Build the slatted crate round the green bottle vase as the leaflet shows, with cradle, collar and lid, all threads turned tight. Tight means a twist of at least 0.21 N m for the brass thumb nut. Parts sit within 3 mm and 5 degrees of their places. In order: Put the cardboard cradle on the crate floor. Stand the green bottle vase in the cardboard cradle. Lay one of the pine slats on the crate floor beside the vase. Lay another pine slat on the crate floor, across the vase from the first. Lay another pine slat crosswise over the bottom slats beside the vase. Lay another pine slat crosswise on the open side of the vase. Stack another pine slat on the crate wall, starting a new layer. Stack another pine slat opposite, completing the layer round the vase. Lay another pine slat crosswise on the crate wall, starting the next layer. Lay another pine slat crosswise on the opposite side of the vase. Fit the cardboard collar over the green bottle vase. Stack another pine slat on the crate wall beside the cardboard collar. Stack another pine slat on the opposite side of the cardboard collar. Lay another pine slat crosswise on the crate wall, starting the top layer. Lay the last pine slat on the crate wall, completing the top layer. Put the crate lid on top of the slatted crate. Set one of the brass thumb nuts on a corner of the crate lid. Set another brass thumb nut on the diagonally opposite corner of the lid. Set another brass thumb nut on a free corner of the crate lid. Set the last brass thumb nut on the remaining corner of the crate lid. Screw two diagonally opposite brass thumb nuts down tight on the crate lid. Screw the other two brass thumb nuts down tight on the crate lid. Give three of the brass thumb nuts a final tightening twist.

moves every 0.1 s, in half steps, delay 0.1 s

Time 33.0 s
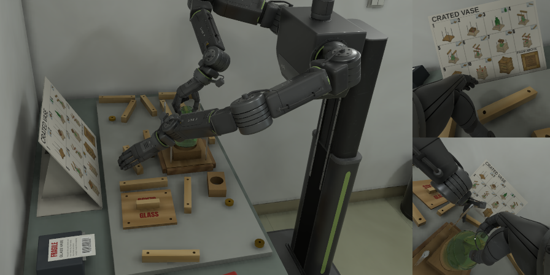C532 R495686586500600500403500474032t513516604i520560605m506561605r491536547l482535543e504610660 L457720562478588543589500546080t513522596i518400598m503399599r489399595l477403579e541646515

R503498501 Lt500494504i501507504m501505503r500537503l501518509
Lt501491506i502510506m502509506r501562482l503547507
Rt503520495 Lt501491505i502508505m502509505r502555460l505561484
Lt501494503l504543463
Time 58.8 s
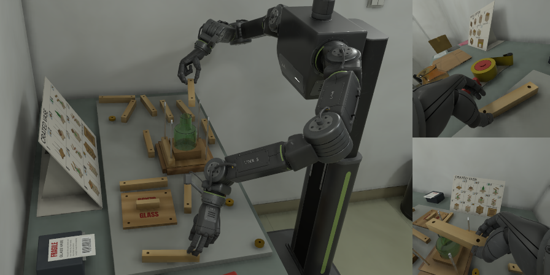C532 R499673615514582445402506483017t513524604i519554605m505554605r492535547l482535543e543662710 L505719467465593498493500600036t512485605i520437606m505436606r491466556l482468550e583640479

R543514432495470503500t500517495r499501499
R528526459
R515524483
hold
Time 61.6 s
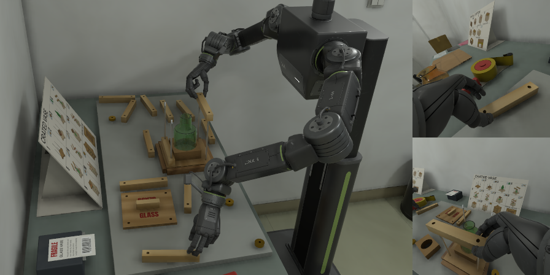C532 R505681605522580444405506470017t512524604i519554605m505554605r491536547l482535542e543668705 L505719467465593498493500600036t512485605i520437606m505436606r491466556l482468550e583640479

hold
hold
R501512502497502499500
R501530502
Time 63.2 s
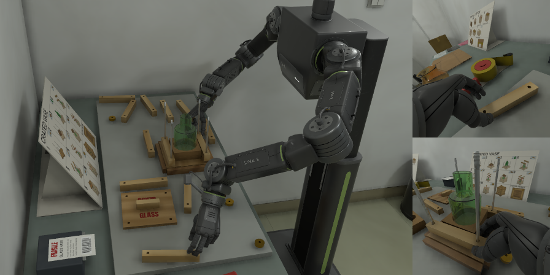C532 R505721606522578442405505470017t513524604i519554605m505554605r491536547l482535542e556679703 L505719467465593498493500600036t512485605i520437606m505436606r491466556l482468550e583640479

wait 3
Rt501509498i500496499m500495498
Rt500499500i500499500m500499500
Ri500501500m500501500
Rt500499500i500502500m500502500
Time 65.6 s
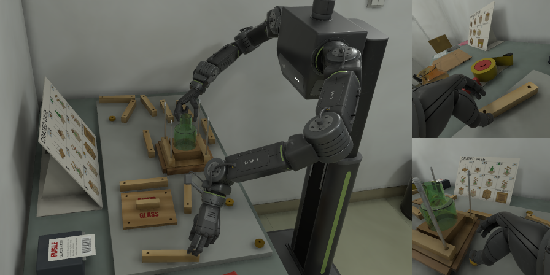C532 R492713624514581444402502479036t512515604i520564605m505564605r491534556l482533550e554665713 L505719467465593498493500600036t512485605i520437606m505436606r491466556l482468550e583640479

R392508603513524513500
R392510603513524513500
R392510603515524511500
R392510603515524511500
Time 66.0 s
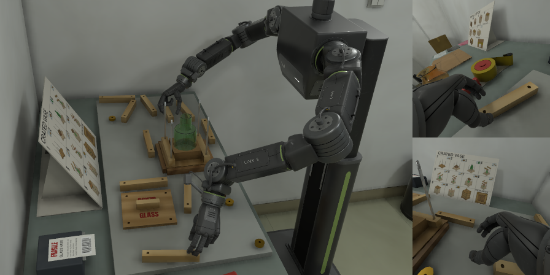C532 R474715640503586448400497491036t512515604i520564605m505564605r491534556l482533550e551661714 L505719467465593498493500600036t512485605i520437606m505436606r491466556l482468550e583640479

R392510603514526510500
R390510602516526509500
R390512602516526509500
R390512602516524509500
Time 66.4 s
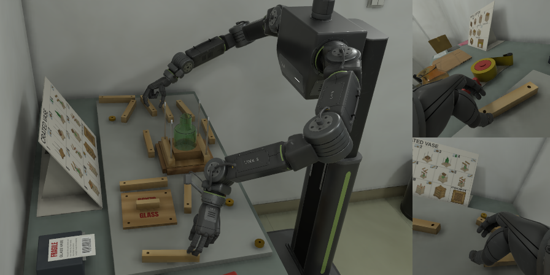C532 R456717656492589455400493504036t512515604i520564605m505564605r491534556l482533550e546662712 L505719467465593498493500600036t512485605i520437606m505436606r491466556l482468550e583640479

R392512601516524509500
R404510590516522509500
R420508574515520507500
R444506553511514505500
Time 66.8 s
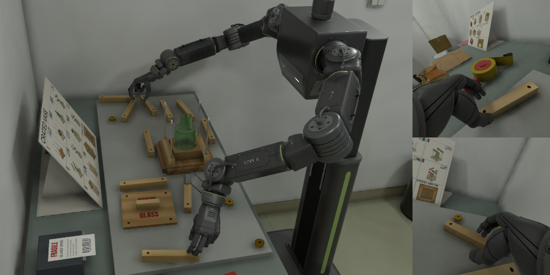C532 R440719671484592463402489514036t512515604i520564605m505564605r491534556l482533550e540664707 L505719467465593498493500600036t512485605i520437606m505436606r491466556l482468550e583640479

hold
R487502513
hold
hold
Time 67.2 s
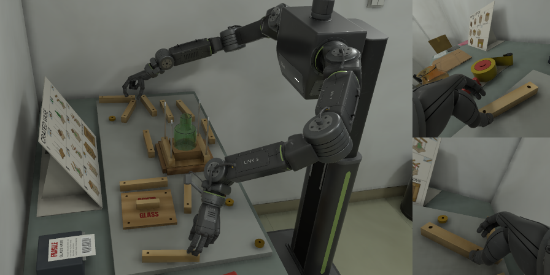C532 R436719675482592466402487517036t512515604i520564605m505564605r491534556l482533550e538664704 L505719467465593498493500600036t512485605i520437606m505436606r491466556l482468550e583640479

hold
R500518500
R500534500
R500548500
R501546502
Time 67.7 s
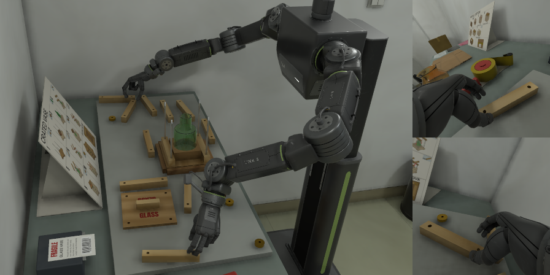C532 R436722675482592466402487517036t512515604i520564605m505564605r491534556l482533550e537666702 L505719467465593498493500600036t512485605i520437606m505436606r491466556l482468550e583640479

R503534501
hold
hold
hold
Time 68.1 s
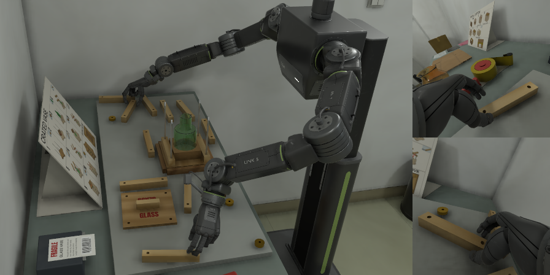C532 R436728675482592466402487517036t512515604i520564605m505564605r491534556l482533550e537668701 L505719467465593498493500600036t512485605i520437606m505436606r491466556l482468550e583640479

hold
Rt500503500i500498500m500497500
Rt500505500i500496500m500495500
Ri500496500
Rt500504500i500496500m500495500
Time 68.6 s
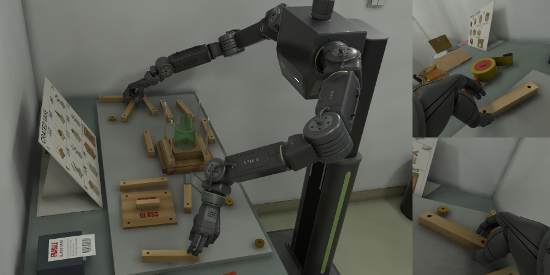C532 R436728675482592466402487517028t513519604i520560605m505559605r491534556l482533550e537668701 L505719467465593498493500600036t512485605i520437606m505436606r491466556l482468550e583640479

Rt500504500i500496500m500495500
Rt500504500i500496500m500495500
Rt500504500i500496500m500495500
Rt500499500i500496500m501500500
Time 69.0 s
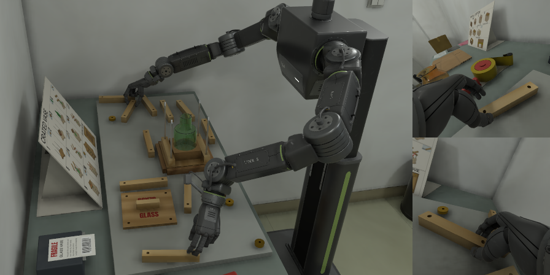C532 R436728675482592466402487517020t513522605i520556605m505555606r491534556l482533550e537668701 L505719467465593498493500600036t512485605i520437606m505436606r491466556l482468550e583640479

Ri500496500
Rt500503499i499500500m500498499
Rt501512497i499498499m499494498r500500498l500500499
Rt502518495i499495498m499491497l500500498
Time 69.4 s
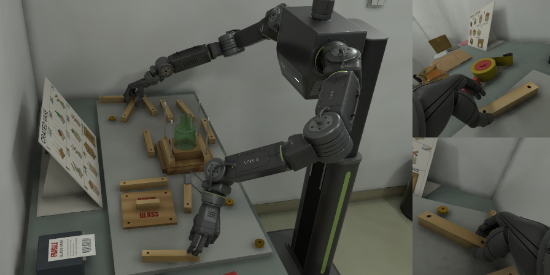C532 R436728675482592466402487517019t513523604i520555605m506554605r491534555l482533550e537668701 L505719467465593498493500600036t512485605i520437606m505436606r491466556l482468550e583640479

Rt502518495i499492498m499491497r500500497
Rl501500498
R502494499t501516495m500491496r500500498l501501498
R502478499r500500498
R504456495500496500500r500500498l500500498
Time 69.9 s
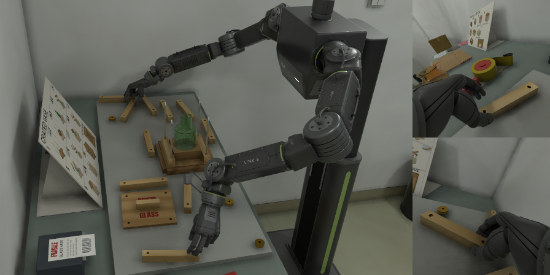C532 R436728675482592466402487517017t513524604i520554605m505554605r491534552l482534547e537668701 L505719467465593498493500600036t512485605i520437606m505436606r491466556l482468550e583640479

R510430483500486500500
R521414466500474500500r500500498l500500498
R529410451498464501500
R534416440498456501500
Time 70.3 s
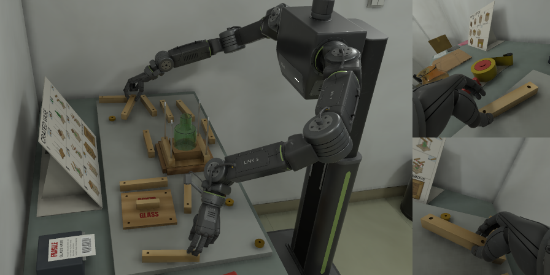C532 R437718672484593466401487510017t513524604i520554605m506553605r492533550l482534544e538662706 L505719467465593498493500600036t512485605i520437606m505436606r491466556l482468550e583640479

R537424434497450499500r500501498l500501499
R537428431497448499500
R539428430497448499500
R539428430497448499500
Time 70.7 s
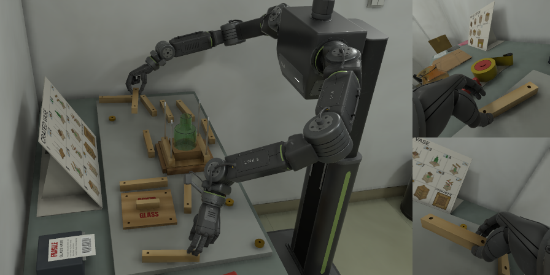C532 R443706662493592462402487485017t513524604i520554605m506553605r492534548l482535543e538658709 L505719467465593498493500600036t512485605i520437606m505436606r491466556l482468550e583640479

R539428430497446499500
R539428430496446498500
R539428430496446498500
R538428428496448498500
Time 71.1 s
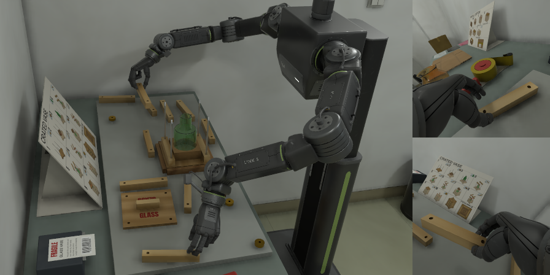C532 R448696651504592461410487459017t513524604i520554605m506553605r492534548l482535543e535656708 L505719467465593498493500600036t512485605i520437606m505436606r491466556l482468550e583640479

R538428428497448499500
R538428428499448498500e461490471
R540430427499448498500e457490466
R539434430499448498500e454490461
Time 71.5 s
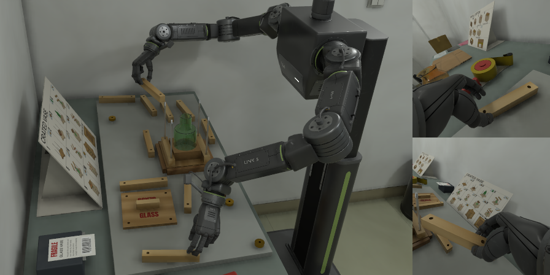C532 R454685640515592463424487436017t513524604i520554605m506553605r492534548l482535543e530654704 L505719467465593498493500600036t512485605i520437606m505436606r491466556l482468550e583640479

R539440430499448498500
R539450430499448498500e453490452
R538462428498448497500e451478453
R538472428498448497500e454474454
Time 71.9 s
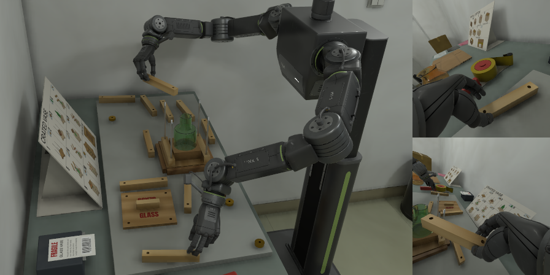C532 R460676629526591469444488418017t513524604i520554605m506553605r492534548l482535543e523653698 L505719467465593498493500600036t512485605i520437606m505436606r491466556l482468550e583640479

R535482435499452498500e456470457
R532488444499458498500e463476460
R524494457499468498500e472482466
R518496470499476498500e480486475
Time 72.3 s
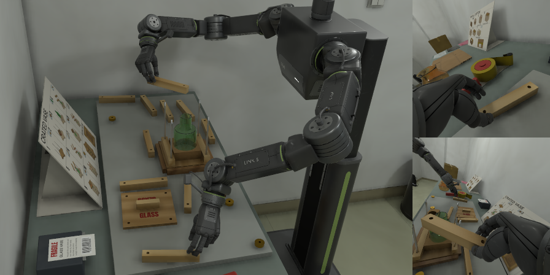C532 R466674619534591476466488407017t513524604i520554605m506553605r492534548l482535543e518649692 L505720467465593498493500600036t512485605i520437606m505436606r491466556l482468550e583640479

R512498482e486490483
hold
Rt500516495i499492497m499492497r500501499
hold
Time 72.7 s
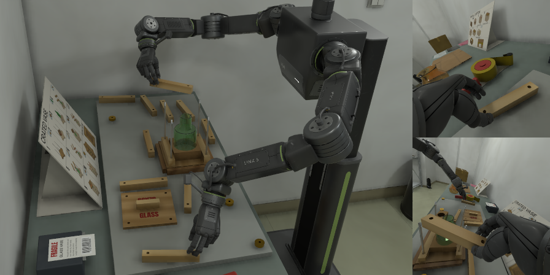C532 R467673616536591478474488404017t513524604i520554605m506553605r492534548l482535543e516647690 L505720467465593498493500600036t512485605i520437606m505436606r491466556l482468550e583640479

R503498501
hold
R504498499500498500500
R508498490500492500500
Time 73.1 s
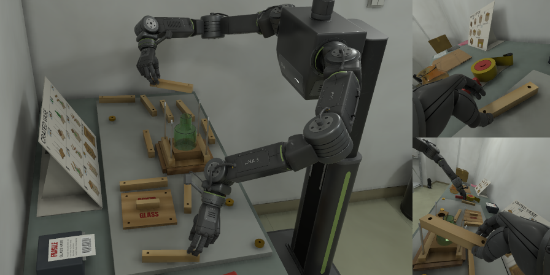C532 R467673616536591478474488404017t512524604i520553605m505553605r492535547l482535543e516647690 L505719467465593498493500600036t512485605i520437606m505436606r491466556l482468550e583640479

R514498478500484500500e485490479
R523498463500472500500e475484464
R530498448503462501500e468478449
R535498437503454501500e463474436
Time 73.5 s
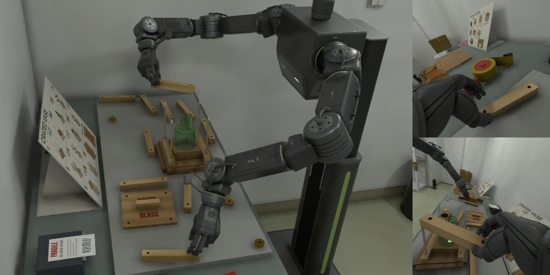C532 R470673613538591482483488402017t512524604i520553605m505553605r492535547l482535543e513646686 L505719467465593498493500600036t512485605i520437606m505436606r491466556l482468550e583640479

R540498431503450501500e459458429
R540496431503450501500e459444426
R537500438503454501500e463434428
R527512455503466501500e475450442
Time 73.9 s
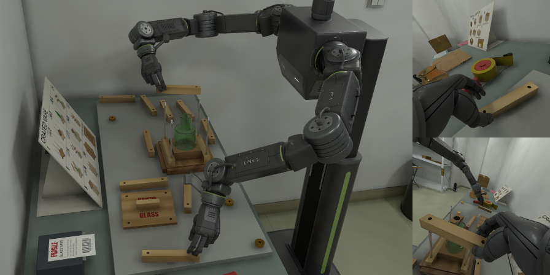C532 R475673602541591494509489401017t512524604i520553605m505553605r492535547l482535543e507638676 L505720467465593498493500600036t512485605i520437606m505436606r491466556l482468550e583640479

R518526473503478501500e482466456
R509524489
R504516499
hold
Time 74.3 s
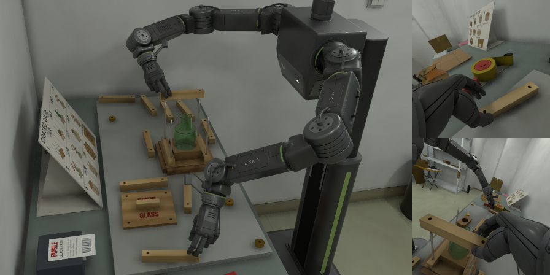C532 R478677598542591501522491403017t512524604i520553605m505553605r492535547l482535543e505634671 L505720467465593498493500600036t512485605i520437606m505436606r491466556l482468550e583640479

hold
hold
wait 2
R504506502501500502500
R504512502502502503500
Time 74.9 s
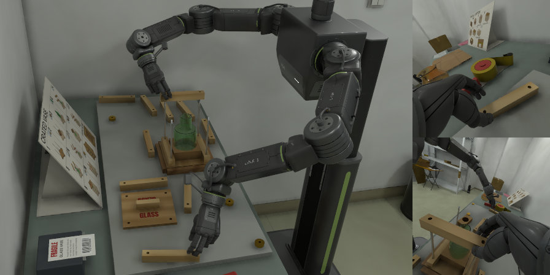C532 R478677598541591501522491403017t512524604i520553605m505553605r492535547l482535543e505634671 L505720467465593498493500600036t512485605i520437606m505436606r491466556l482468550e583640479

R504520502
R504524502
hold
hold
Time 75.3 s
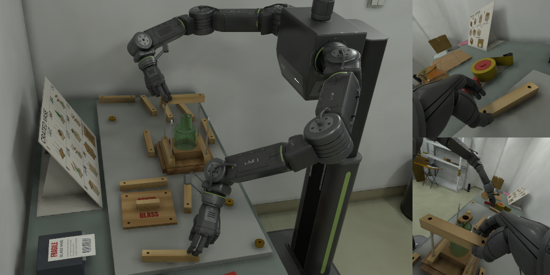C532 R478681598540591501521492403017t512524604i520553605m505553605r492535547l482535543e505636671 L505719467465593498493500600036t512485605i520437606m505436606r491466556l482468550e583640479

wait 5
R502500503
hold
hold
R502514503501500497500 L502518503
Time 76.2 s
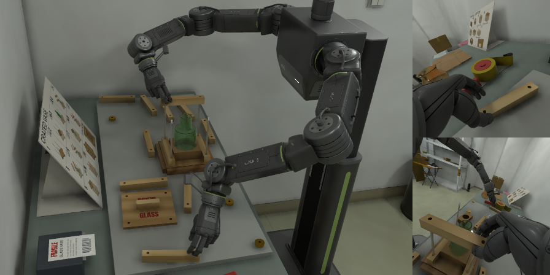C532 R478681598540592501521492403017t512524604i520553605m505553605r492535547l482535543e506636672 L505720467465593498493500600036t512485605i520437606m505436606r491466556l482468550e583640479

R501532502502502496500 L502536503
R501562502 L502548503
R501586502502500496500e502542472 L502548503
R502606503e505548468 L501534502
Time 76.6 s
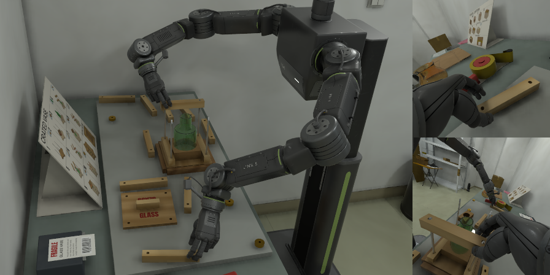C532 R478689598542591502520493402017t512524604i520553605m505553605r492535547l482535543e506640669 L505726467465593498493500600036t512485605i520437606m505436606r491466556l482468550e581643480

R502616503500500500500t502517495r500501500e504550463
R504616502e507556461
R504610502e508556458
R504590502500500500500
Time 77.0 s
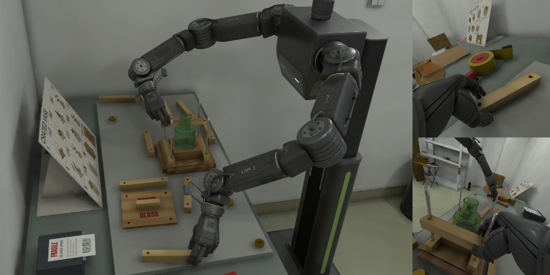C532 R478707598543590502520492402017t512524604i520553605m505553605r492536547l482535543e507648664 L505728467464593498493500600036t512485605i520437606m505436606r491466556l482468550e580644481

R503568501
R501540502
R501520502
hold
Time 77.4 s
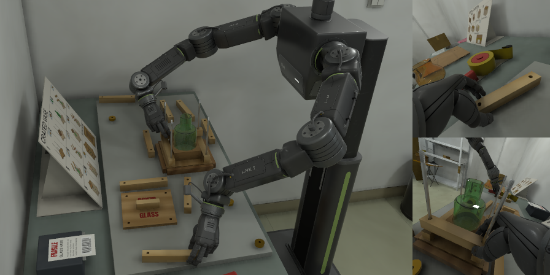C532 R478716598543590502521492402017t512524604i520553605m505553605r492536547l482535543e508653660 L505728467465593498493500600036t512485605i520437606m505436606r491466556l482468550e580644481

hold
hold
Rt502513496i499495498m500494498 Lt500497500i500504500m500504500
Rt501504499i500498499m500498499 Lt500495500i500506500m500506500
Rt500499500i500501500m500501500 Lt500495500i500506500m500506500
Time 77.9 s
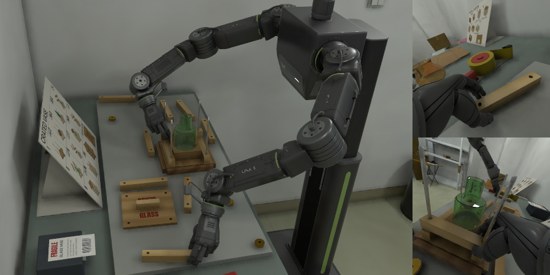C532 R478716598543590502521493402018t512524604i520554605m505554605r492536547l482535543e508653660 L505728467465593498493500600033t512484605i520439606m505438606r491466556l482468550e580644481

Rt500499500i500501500m500501500 Lt500495500i500506500m500506500
Rt500498500i500502500m500502500 Lt500496500i500506500m500506500
Rt500498500i500502500m500502500 Lt500495500i500506500m500506500
Rt500494500i500505500m500506500r500499501l500500501 Lt500495500m500506500
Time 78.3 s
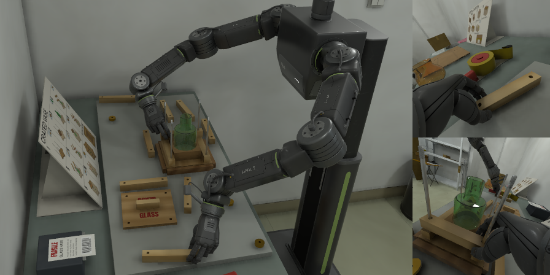C532 R478716598543590502521493402022t512521604i520556605m505556605r492536547l482535543e508653660 L505728467465593498493500600020t512479605i520446606m505445606r491466556l482468550e580644481

Rt500494500i500507500m500507500r500499504l500499503 Lt500496499i500503499m500502499
Rm500506500r500499503 Lt501489497i499506498m500505497r500500498l500499499
Rr500499505l501498503 Lt502482495i498509497m499507496l501500498
R501496502r500499504l501499503 Lt502481494i498509497m499508496r500500497l501500498
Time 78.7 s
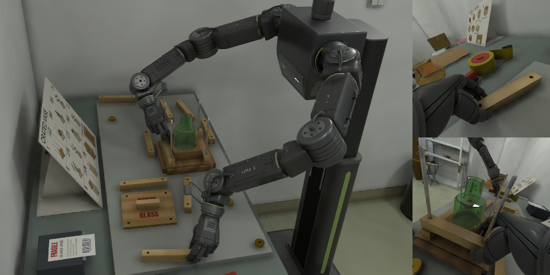C532 R478716598543590502521493402035t512516604i520563605m505563605r492535550l482534546e508653660 L505728467465593498493500600018t513478605i520447606m506447605r492466555l482467549e580644481

R493484500r500499504l501499502 Lt502481494i499511497m499509497l501500498
R482468498r500500502 L502494503r500500498l500500498
R462444494500504500500l500500501 L502478503m500509496r500500498l500500498
R447428497502508499500r500500501l500500501e484458455 L502456506500502500500i498511496r500500498l500500498
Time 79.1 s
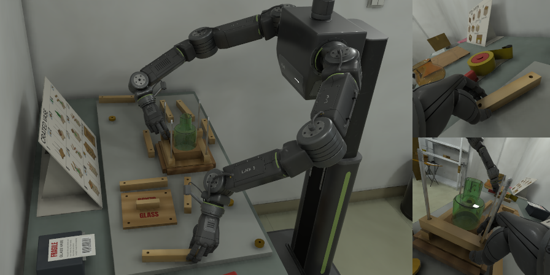C532 R476713598543590502521493402036t512515604i520563605m505564605r492534555l482533548e507651658 L505728467465593498493500600017t513477605i521448606m505447606r492466552l482467547e581644481

R449422511503522501500l500500501e484448499 L501434519500514500500
R462428529504534499500l500500501e491450547 L501422533500526500500r500500498l500499498
R483442546507544500500e498454593 L501426548499540503500
R501456555506550498500 L502434559499546503500
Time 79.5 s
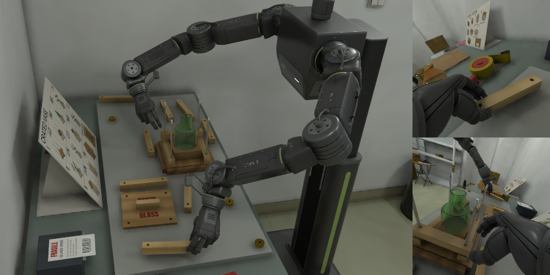C532 R468703599543590499509495401036t512515604i520563605m505564605r492534555l482533550e505643663 L505719470465594501500500600017t512477605i520448606m506448605r492466550l482467544e585639478

R522472560506552498500 L501444562499550503500i498510497m499508497r500499498l500499499
R536484560505552497500i500501501 L500450563501550502500
R548494559505552497500 L499452562501552502500
R552496559505550497500 L499454562501552502500
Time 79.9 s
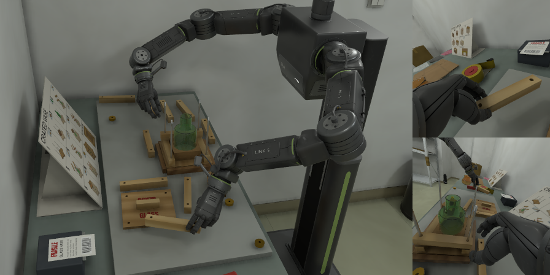C532 R471698607542590491481499402036t512515604i520564605m505564605r492534556l482533550e510638683 L505710480465593510526500596017t513477605i520448606m505448605r492466548l482465543e592636476

R554498558504552495500 L499452562501552502500e524476493
R555498559504552495500 L500452563501552502500
R558504560504552495500 L500452563501552502500r500499499
R560510559504550495500 L500454563501552502500
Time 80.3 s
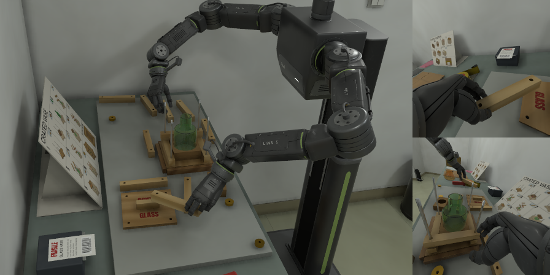C532 R479698616540590482455502411036t512515604i520564606m505564605r492534556l482533550e519634699 L504703490469593519552500585017t513477605i520448606m505448605r492465548l482465543e596632475

R565520560503550493500e560474570 L499454562501552502500
R570528559503550493500 L499452562501552502500
R574540558503552493500 L499452562501550502500
R578550558503552493500 L497452563501550502500
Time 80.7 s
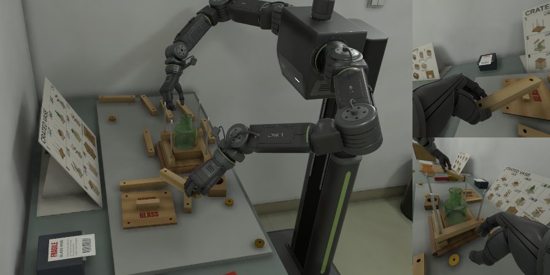C532 R488702625536589473432505427036t512515604i520564606m505564605r492534556l482533550e529630710 L504696499475593527574500568017t513477605i520448606m505448605r492465547l482465543e598630474

R583556557502552492500 L497452563501550502500
R586560558500550493500 L497452563503552501500
R587560557500550493500 L498452564503552501500
R583558554500548493500 L498452564503552501500
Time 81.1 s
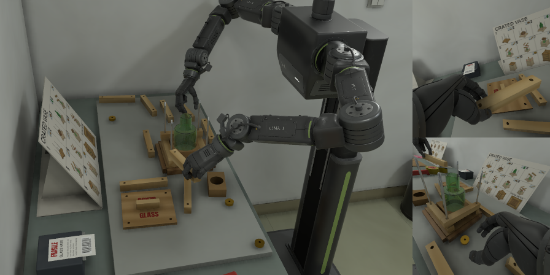C532 R500711634531589465415509448036t512515604i520564606m505564605r492534556l482533550e540632718 L504689509483593534589500545017t513477605i520448606m505448605r492465547l482465543e598628474

R571548546500542493500 L498452564501552502500
R555538538499534496500 L497452563501552502500e473478504
R533524523 L497454563501552502500e470476506
R518514512 L496456561502552499500
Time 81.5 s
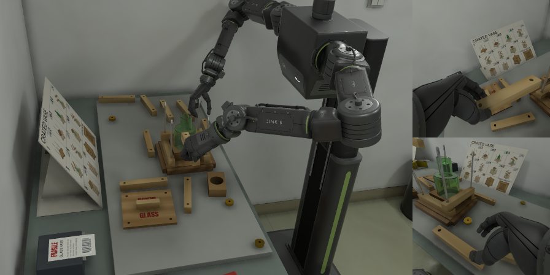C532 R511718641525587459406512468036t512515604i520564606m505564605r492534556l482533550e548634722 L503682520493592538598500519017t513477605i520448606m505448605r492465547l482465543e595624475

R506506505500504500500 L495460564502552499500
L495464564503552501500
L493470563503552501500
L494478562503550501500
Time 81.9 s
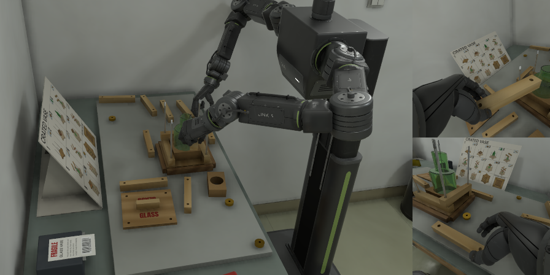C532 R512720642524587458405512471036t512515604i520564606m505564605r492534556l482533550e549635723 L502676529504592539600500491017t513477605i520448606m505448605r492465547l482465543e589622476

L492486556503546501500
L493492551503542501500
L494494541501532502500
L496496529500524500500
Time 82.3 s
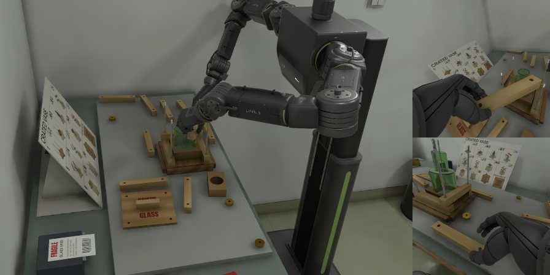C532 R512720642524587458405512471036t512515604i520564606m505564605r492534556l482533550e549635723 L501674538513592537594500467017t513477605i520448606m505448605r492465547l482465543e581623478

L500498517500514500500
hold
hold
hold
